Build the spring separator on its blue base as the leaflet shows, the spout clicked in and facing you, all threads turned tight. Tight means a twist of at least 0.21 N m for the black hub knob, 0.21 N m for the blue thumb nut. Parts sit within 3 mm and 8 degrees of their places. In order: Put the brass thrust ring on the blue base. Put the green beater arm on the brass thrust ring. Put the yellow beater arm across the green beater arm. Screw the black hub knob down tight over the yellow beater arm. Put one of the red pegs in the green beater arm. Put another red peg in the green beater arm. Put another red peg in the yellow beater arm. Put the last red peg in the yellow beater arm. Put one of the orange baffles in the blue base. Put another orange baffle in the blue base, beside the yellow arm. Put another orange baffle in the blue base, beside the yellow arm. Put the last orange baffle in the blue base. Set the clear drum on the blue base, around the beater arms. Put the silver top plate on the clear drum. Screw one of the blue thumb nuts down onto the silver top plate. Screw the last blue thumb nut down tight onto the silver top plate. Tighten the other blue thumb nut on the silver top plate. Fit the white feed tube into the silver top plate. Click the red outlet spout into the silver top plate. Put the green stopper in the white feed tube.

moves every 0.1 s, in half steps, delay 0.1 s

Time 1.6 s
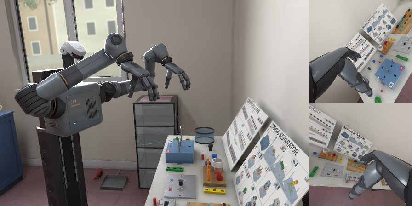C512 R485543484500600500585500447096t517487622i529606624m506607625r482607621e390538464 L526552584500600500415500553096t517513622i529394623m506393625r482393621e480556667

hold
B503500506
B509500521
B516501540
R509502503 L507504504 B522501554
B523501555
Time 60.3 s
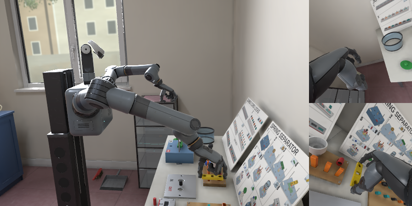C512 R551622477503600500594497467053t516499623i528591625m506544564r487542557e450535463 L518589656501600500403501477023t518481608i526427609m506456575r487460566e421540703

R477434581e487466507
R474444589501498501500e496472510
R473452594
R472458598
R473464599499498501500
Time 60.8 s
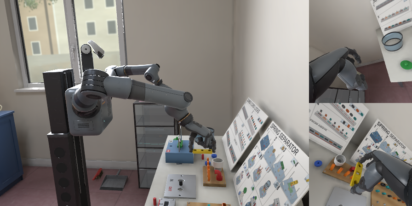C512 R544605499503600501595497469053t516499623i528591625m506544564r487542557e447527464 L518589656501600500403501477023t518481608i526427609m506456575r487460566e421540703

R473472599
R472476601501498501500e529472534
R470482602
R470488605501498501500
R470496605
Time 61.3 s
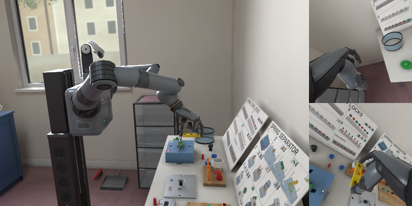C512 R536597527503600501595498470053t516499623i528591625m506544564r487542557e453520472 L518589656501600501403501477023t518481608i526427609m506456575r487460566e421540703

R472502604500498500500
R473514599500496500500e548482566
R475532595
R478544577
R487554545
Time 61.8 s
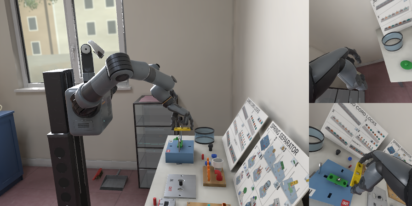C512 R529600555502600501596498472053t516499623i528591625m506544564r487542557e467516489 L518589656501600501403501477023t518481608i526427609m506456575r487460566e421540703

R496554518
R499544504
R500526500
hold
hold
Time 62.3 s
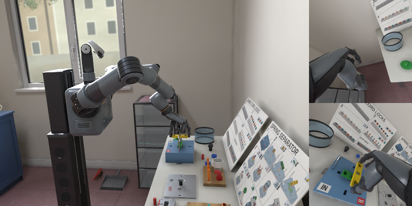C512 R527612561502600501596499472053t516499623i528591625m506544564r487542557e474520496 L518589656501600501403501477023t518481608i526427609m506456575r487460566e421540703

R499500499
R499500499
hold
hold
R500500500499500501500
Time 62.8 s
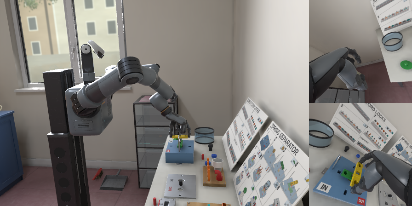C512 R527613561502600501596498472053t516499623i528591625m506544564r487542557e474520496 L518589656501600500403501477023t518481608i526427609m506456575r487460566e421540703

R500504500496502501500
R500508500
R500510500t502511501i499489501m500501499r500501499
R500514500
R499518499
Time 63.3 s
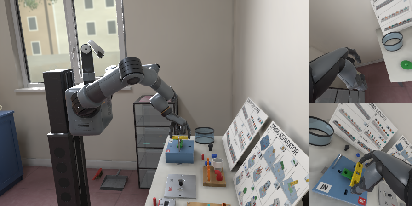C512 R527614561501600499596499472053t516499623i528592625m506545563r486542556e475521497 L518589656501600500403501477023t518481608i526427609m506456575r487460566e421540703

R499520499
R500520500
R500518500
R500516500
hold
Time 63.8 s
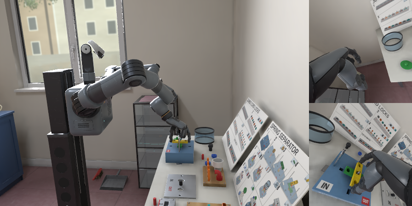C512 R527620561501600499596499471053t516499623i528592625m506545563r486543556e477523498 L518589656501600500403501477023t518481608i526427609m506456575r487460566e421540703

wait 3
Rt501505501i500494501
Rt500501500i500500501
Rt500499500i500501500
Rt500498500i500501500
Rt500498500i500502499
Rt500497500i500503500
Rt501494500i501507500m500499504r500499504
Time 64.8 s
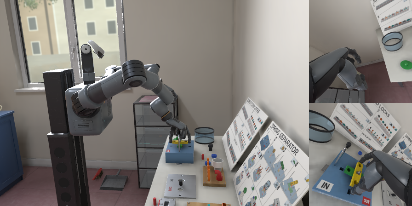C512 R527620561501600499596499471057t516496623i528594625m506545563r486543556e477524499 L518589656501600500403501477023t518481608i526427609m506456575r487460566e421540703

Rt501496500m500498507r500499505
Rm500498508r500499505
Rm500500506r500499506
Rm500501505r500499505
Rr500499504
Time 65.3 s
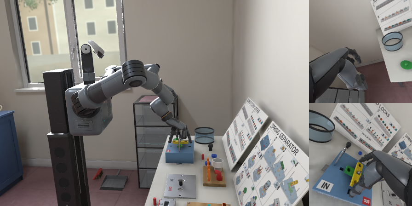C512 R527620561501600499596499471064t517491623i529601625m506543571r487541562e477524499 L518589656501600500403501477023t518481608i526427609m506456575r487460566e421540703

hold
Rm500500501r500500501
hold
R500490500
R500474500
R500464500
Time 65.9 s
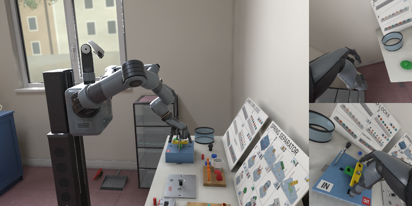C512 R527620561501600499596499472065t517492623i529601625m506544575r487540566e477523498 L518589656501600500403501477023t518481608i526427609m506456575r487460566e421540703

R499468499e486480497
R500478500
R500490500 L500500500
hold
hold
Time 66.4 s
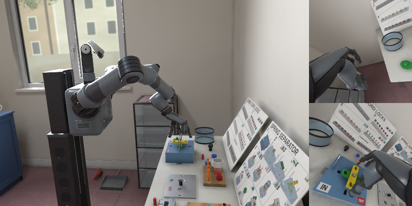C512 R527613561501600499596498471065t517491623i529601625m506544575r487540566e474520497 L518589656501600500403501477023t518481608i526427609m506456575r487460566e421540703

hold
Ri500501500m500500501
Rt500499500i500502500m500501512
Rt500497499i500503499m500514533
Rt500496499i500504499m500544546
Ri500504499m500557536
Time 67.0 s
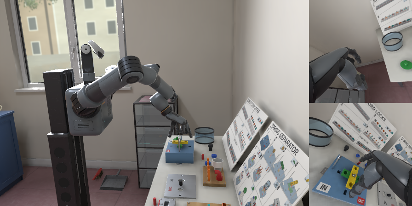C512 R527613561501600499596499472070t517490623i529603624m506549599r487540566e474520497 L518589656501600500403501477023t518481608i526427609m506456575r487460566e421540703

Rm500543515
Rm500524501
Rm500511499
hold
R501492501500498500500t500505502i499491502m500492500
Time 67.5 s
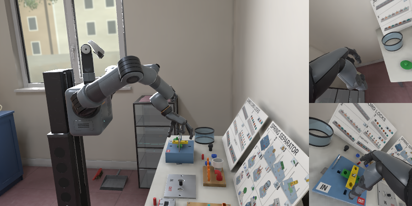C512 R527613561501600499596499472096t517487622i529606623m506606625r487540566e474520497 L518589656501600500403501477023t518481608i526427609m506456575r487460566e421540703

R509478503500496500500t500510502i499485502m500488500
R526470508500492500500t500511502i499486501m500488500
R548470516500486500500t500511501i499490500m500489500
R567478523500482500500i499491499m500488500
R578490526501478501500t500504499i499490500m500488500
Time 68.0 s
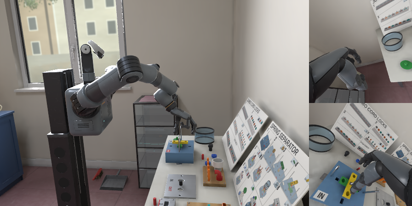C512 R535607564501600499598499480072t517501626i527589625m506590625r487540566e474519497 L518589656501600500403501477023t518481608i526427609m506456575r487460566e421540703

R581502526501474501500t500504499i499490500m500488500
R581508526501472499500t500507499i499489500m500489500
R580516524501472499500t500508500i500495500m500495500
R577526524503472500500t500509500i500496500m500496500
R570538523501474499500t500510500
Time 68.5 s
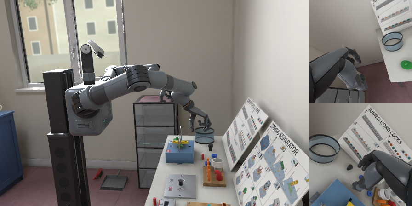C512 R557608570500600500600500504048t517510624i526575625m506575625r487540566e481529502 L518589656501600501403501477023t518481608i526427609m506456575r487460566e421540703

R563550522501476499500t500500499m500499500
R548556516501480499500t500503499i500497499m500497499r500500499
R528556508501486499500t500502500i500499500m500500499r500500501
R513546504501492499500t500505500m500501500
R504534501501496499500t500502500m500501500r500500501
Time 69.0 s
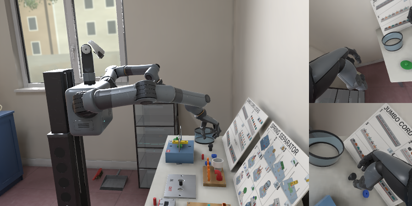C512 R570621575500600500598500522039t517517624i526572625m506572624r487540567e487545508 L518589656501600500403501477023t518481608i526427609m506456575r487460566e421540703

R500520500t500505499i500498499m500498500r500500498
R499510501t500501500i500500499m500500501r500500499
Rt500501500i500501500
Rm500501500r500500501
hold
hold
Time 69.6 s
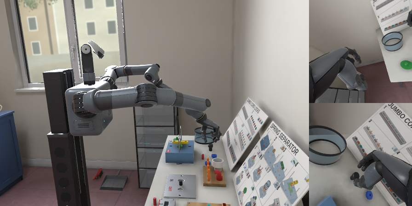C512 R570625575501600500597499523037t517520623i526573625m506573625r487540566e488548509 L518589656501600500403501477023t518481608i526427609m506456575r487460566e421540703

R500506497
R500512497
R500522497
R500528500
R500528500
R500522500
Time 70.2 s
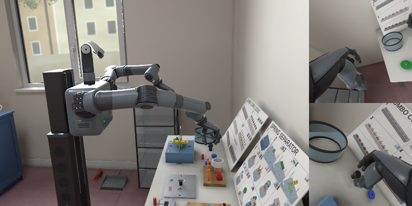C512 R570630574501600500597499523037t517520623i526573625m506573624r487540567e488550509 L518589656501600500403501477023t518481608i526427609m506456575r487460566e421540703

R500512500
hold
hold
Rt500503500i500497500m500498500
Rt500505500i500495500m500495500
Ri500495500
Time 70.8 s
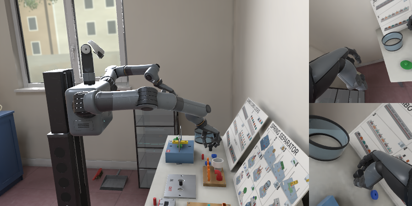C512 R570633574501600500597499523034t517521623i526572625m506572624r487540567e489552510 L518589656501600500403501477023t518481608i526427609m506456575r487460566e421540703

Rt500504500i499495500m500495500
Rt500503500i499495500m500495500
Rt500503500i499495500m500495500
Rt500501500m500495500
Rt500502499m500499499
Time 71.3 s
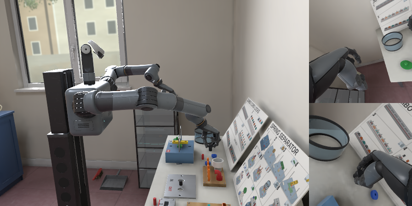C512 R571633574501600500597499523023t517525624i525565625m506564625r487540567e489552510 L518589656501600500403501477023t518481608i526427609m506456575r487460566e421540703

Rt501510497i500495498m500497498r500500498
Rt502518495i499492497m500494497r500500497
Rt502520495i499491497m500492497
Ri499490497r500500497
Rm500492497r500500497
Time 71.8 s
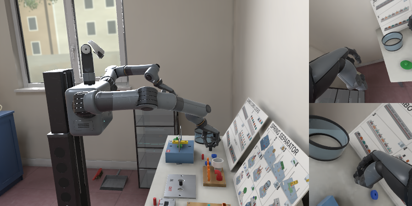C512 R571633574501600500597499523020t517528623i525564625m506564624r487540564e489552510 L518589656501600500403501477023t518481608i526427609m506456575r487460566e421540703

hold
Rr500500497
R497496500
R497478500
R497456497501498499500r500501498
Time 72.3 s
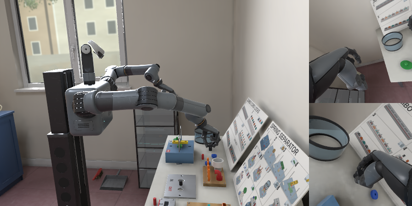C512 R570632574501600500597499523020t517528623i525564625m506564624r487541560e488552510 L518589656501600500403501477023t518481608i526427609m506456575r487460566e421540703

R487434496503492500500e490458476
R474418492500488500500e484450465
R456414488499486501500r500501498
R439422483499482501500
R428432477500480500500
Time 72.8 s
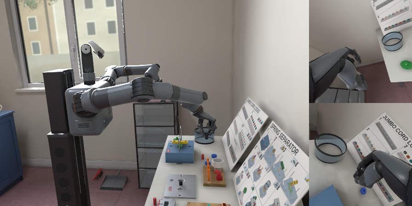C512 R563613572501600501595499532020t517528623i525564625m506564624r487542557e485541502 L518589656501600500403501477023t518481608i526427609m506456575r487460566e421540703

R419444474501480501500
R413456474500480503500
R408466474499480501500
R406480473499482501500e447478443
R411494474500486503500
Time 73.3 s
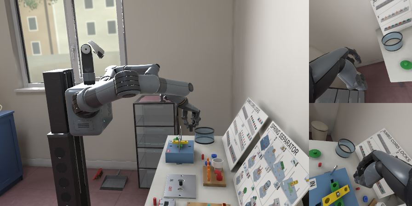C512 R540600566502600501587498549020t517528623i525564625m506564624r486542556e472532483 L518589656501600500403501477023t518481608i526427609m506456575r487460566e421540703

R432514481500490503500
R459534488500494503500
R483540495
R497532500
R499518501
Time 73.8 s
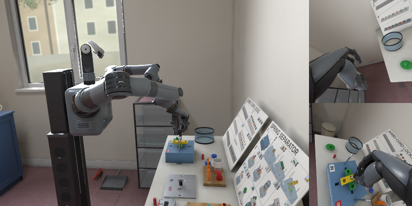C512 R527606562501600501584498554020t517528623i525564625m506564624r486542556e464531475 L518589656501600500403501477023t518481608i526427609m506456575r487460566e421540703

hold
hold
hold
hold
R501502499
R500504497499498499500
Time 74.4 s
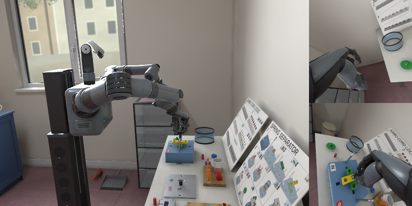C512 R527607562501600501584499555020t517528623i525564625m506564624r486542556e465532475 L518589656501600500403501477023t518481608i526427609m506456575r487460566e421540703

R499506499
R500508500
R500512500
R500514500
R500512500
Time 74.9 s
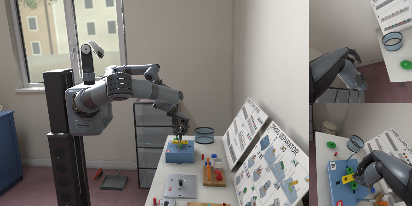C512 R527610562501600501583499555020t517528623i525564625m506564624r486542556e466533475 L518589656501600500403501477023t518481608i526427609m506456575r487460566e421540703

R500510500
hold
hold
hold
R499500499499532501500t501517495r500501500
R500500500499564501500t501516495m500493497
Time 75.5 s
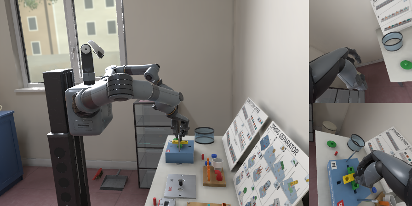C512 R527611562501600501583499555020t517528623i525564625m506564624r486542556e466533476 L518589656501600500403501477023t518481608i526427609m506456575r487460566e421540703

R501500501499580499500t501514496i499490497
R501500501499592499500i499491497
R501500501499602499500m500493498
R503500500497606497500
R503498500497606497500
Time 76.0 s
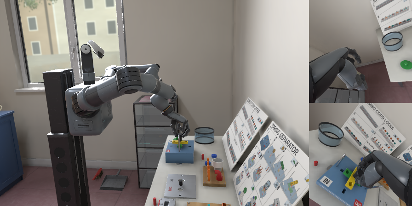C512 R527612562500600501598500482020t516528623i525564624m506564624r486543556e475529489 L518589656501600501403501477023t518481608i526427609m506456575r487460566e421540703

R500498500499606499500
R501500499499606499500
R501500499497606500500
R500500500497606500500e519518572
R500500497497606500500e510500571
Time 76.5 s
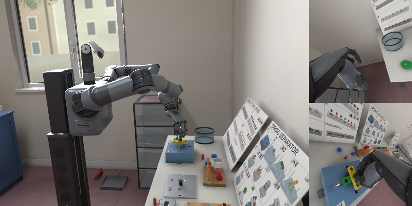C512 R528612562500600499539499408020t516527623i525563624m506564624r486543556e485534510 L518589656501600501403501477023t518481608i526427609m506456575r487460566e421540703

R500500497499604499500t504515496i499492498e505500561
R501500499499604499500e505514541
R501500499500604500500
R500500497500604500500
R500500497500604500500
